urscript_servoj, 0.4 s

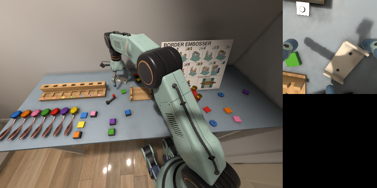R joints -14 35 55 2 81 52, 584 165 38, -10 7 -99, 78 -62 -12, 118, tips 0 -67 147, 58 34 147, -57 34 147. Torso joints 72. Base. Camera 77 185 507, 57 -20 -80, -34 -94 0
servoj([-0.2489, 0.6188, 0.9665, 0.0395, 1.4071, 0.9105])
rq_move(44)
set_thumb([0.000, -0.067, 0.147])
set_index([0.058, 0.034, 0.147])
set_middle([-0.057, 0.034, 0.147])
set_torso([0.072])
set_base([0.000, 0.000, 0.0000])

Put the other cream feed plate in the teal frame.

servoj([-0.2479, 0.6268, 0.9995, 0.0399, 1.3644, 0.9072])
rq_move(43)
